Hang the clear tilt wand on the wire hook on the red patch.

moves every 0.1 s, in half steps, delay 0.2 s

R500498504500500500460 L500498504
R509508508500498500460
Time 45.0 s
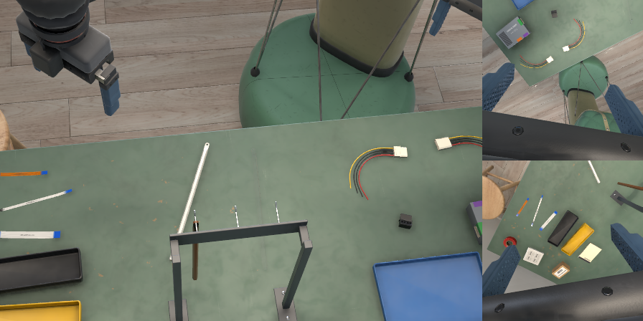C562 R459721393500600500583500444110e445685518 L595716409500600500417500556110e713666454

R524522514500494500460
R541542521500490500460
R556558528500488500460
R565568531500486500471e486520501
R572572532498484499500e488520497 L499496502
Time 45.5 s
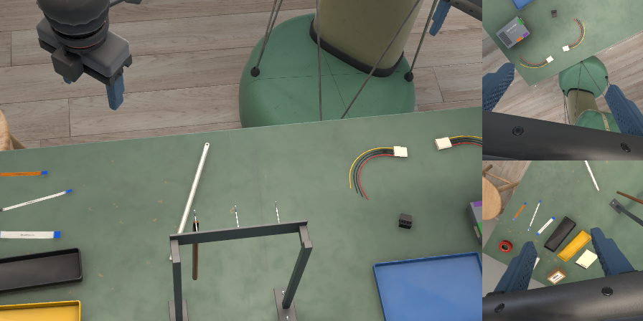C562 R465728396500600500586500448056e443686520 L595717409500600500417500556110e714666454

R572574532498484499500e488524493
R570576531501486498500e489528487
R568576530501486498500e493528484
R568574530501486498500e494528483
R567574532500486500500e496530479
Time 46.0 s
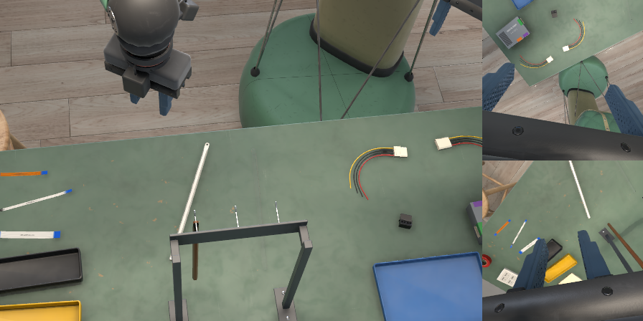C562 R484749403500600500592500460037e438690522 L595716409500600500417500556110e713666454

R565574531498486499500e498530476 L500496504
R565580531499484497500e500532472
R565580531500484500500
R564582530500484500500
R565584528500484500500
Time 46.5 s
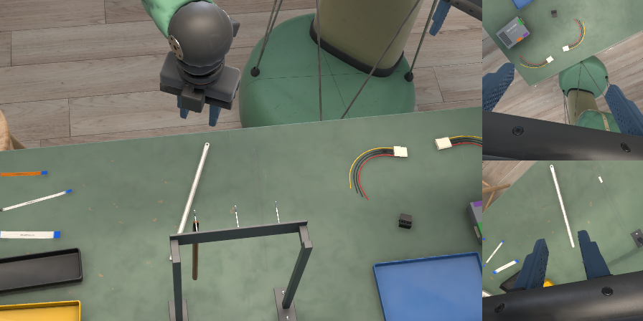C562 R501770411500600500596500473037e437695519 L595716409500600500417500556110e713666454

R559582525501484498500e510534462
R558586527501484498500
R552584526498484499500
R552592526498482499500
R542590520500480500500e511550458
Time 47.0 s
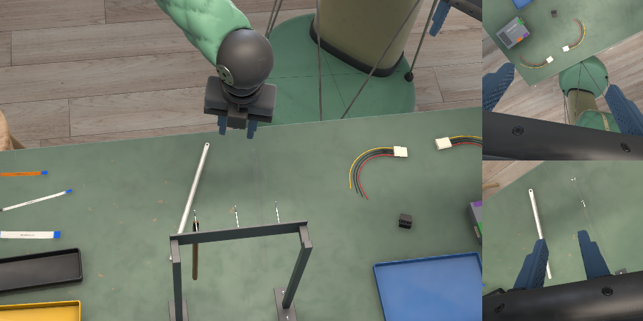C562 R518793417500600500599500488037e439703512 L595716409500600500417500556110e713666454

R530588515500480500500e512550459
R523576513500482500500e507548467
R511554509498486499500e503540479
R504532505498492499500
R501510503500496500500
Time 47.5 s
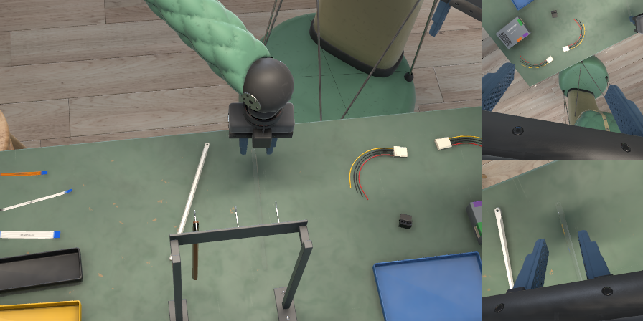C562 R527816421500600500600500505037e441714503 L595717409500600500417500556110e713666454

hold
hold
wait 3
R498494503
hold
R500496504
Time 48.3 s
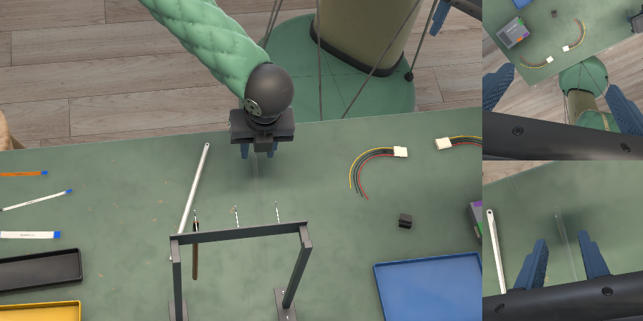C562 R527819421500600500600500508037e441717501 L595716409500600500417500556110e713666454

hold
hold
R498520499
R499540497
R499544497
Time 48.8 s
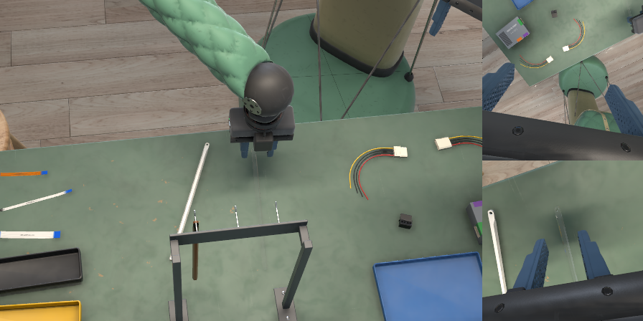C562 R527819422500600500600500508037e441717502 L595716409500600500417500556110e713666454

R500532500
R499524502e504518489
R501518503
R501508503
hold
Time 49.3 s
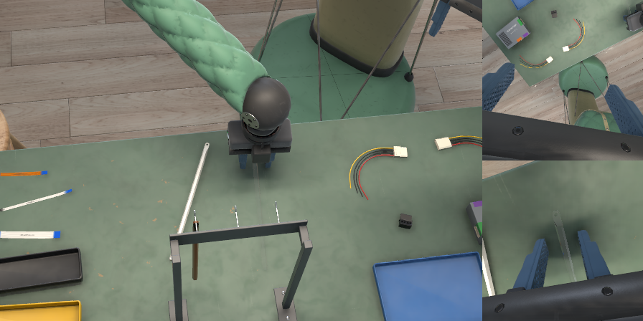C562 R527829421500600500600500508037e441722499 L595717409500600500417500556110e713666454

hold
R498498503498500499463
hold
hold
hold
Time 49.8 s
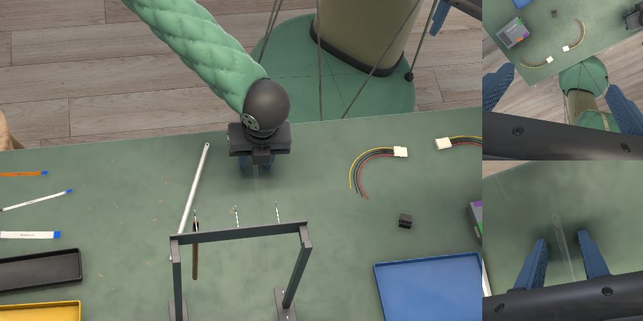C562 R527830421500600499600500508027e441723499 L595716409500600500417500556110e713666454

hold
hold
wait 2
R501474503501502498500
R502450501502506497500
R502440501502512489500
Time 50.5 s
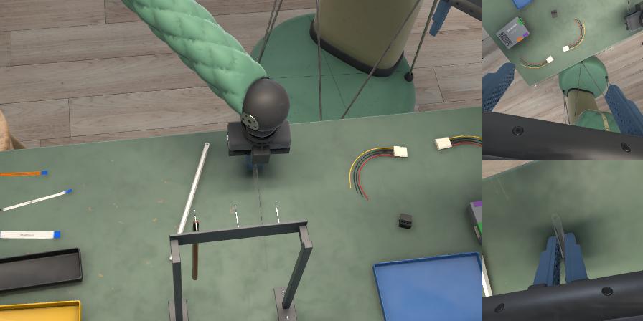C562 R527830421500600500600500508008e441723499 L595716409500600500417500556110e713666454

R503446502504520481500e482502520
R503452502506526478500e475512523
R506454501505528475500e473522523
R507458500505528475500e474526522
R505456499506530473500e472526525
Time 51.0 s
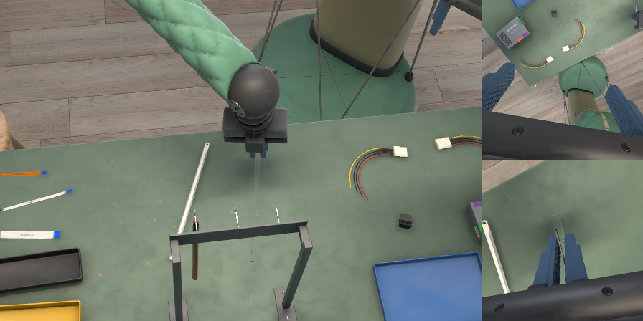C562 R528816421514599502599486491008e437721504 L595716409500600500417500556110e713666454

R505458499506530473500e475524523
R504458498503528474500
R505460496503528474500
R505460496503528474500
R506460494506530473500
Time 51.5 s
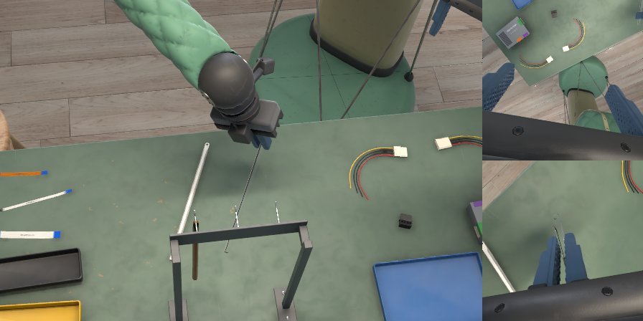C562 R529806420537593500587466465008e429725512 L595716409500600500417500556110e713666454

R506460494505528475500
R504460493503528474500
R504458493503528474500e479524525
R502460492503528474500e484520521
R503460490503530474500e483522522
